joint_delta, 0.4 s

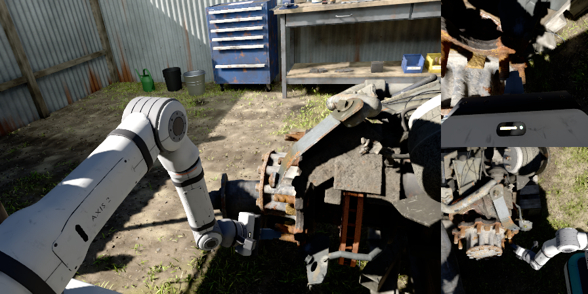R joints -86 71 99 -132 58 57, 245 630 520, 67 61 -42, 0 -57 -82, 0. Torso joints 309. Camera 412 -46 1187, -37 81 -46, 93 36 -11

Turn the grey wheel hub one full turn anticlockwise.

R496371551617409311500 T502
